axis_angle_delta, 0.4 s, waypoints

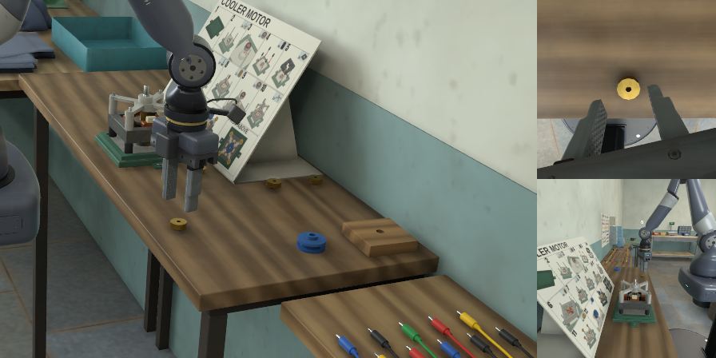R 381 -97 874, 0 1 -100, 29 -96 -1, 44. Camera -128 -1303 1442, 45 81 -37, 89 -44 10

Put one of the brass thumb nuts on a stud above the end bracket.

position: 0.0 -0.2 -3.7; rotation: -0.75 -0.17 0.64 0.5
